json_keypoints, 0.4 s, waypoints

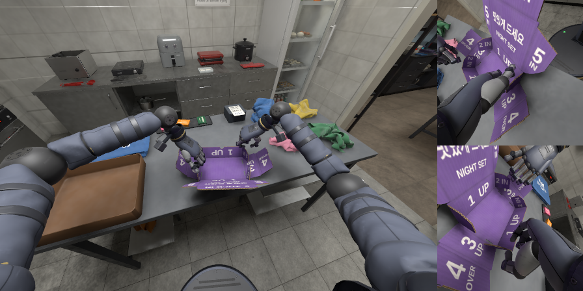R 609 -174 933, 17 -8 -98, 5 100 -7, 10, tips 18 29 106, 18 65 108, 6 43 75, -10 40 66, -21 39 59. L 526 105 936, 5 32 -95, 13 94 33, 0, tips 64 -96 79, 23 -81 105, 5 -84 111, -13 -78 106, -31 -69 91. Base. Camera 132 -5 1418, 71 -5 -70, -7 -100 0
{"right": {"points": [588.8, -163.9, 1050.4, 608.5, -188.5, 933.7, 609.9, -158.6, 931.4], "thumb": [17.6, 29.2, 106.3], "index": [17.7, 65.2, 107.8], "middle": [5.8, 43.4, 74.7], "ring": [-9.7, 40.4, 65.7], "little": [-21.2, 39.4, 59.4]}, "left": {"points": [519.5, 66.3, 1049.5, 527.3, 114.3, 939.3, 524.6, 95.6, 932.8], "thumb": [63.9, -95.8, 79.2], "index": [23.1, -80.7, 104.7], "middle": [5.1, -83.7, 111.3], "ring": [-13.3, -78.2, 105.9], "little": [-31.4, -68.5, 91.1]}, "base": [0.0, 0.0, 0.000]}

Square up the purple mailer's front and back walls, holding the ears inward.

{"right": {"points": [589.1, -162.2, 1029.4, 608.8, -186.8, 912.6, 610.2, -156.9, 910.4], "thumb": [17.6, 28.9, 106.8], "index": [17.6, 64.6, 107.9], "middle": [5.7, 43.4, 74.8], "ring": [-9.8, 40.4, 64.9], "little": [-21.0, 39.4, 59.5]}, "left": {"points": [515.7, 66.9, 1040.8, 523.4, 114.8, 930.6, 520.7, 96.1, 924.1], "thumb": [64.3, -96.5, 79.3], "middle": [5.2, -83.6, 111.3], "ring": [-13.2, -78.5, 105.9], "little": [-31.5, -69.2, 91.8]}}
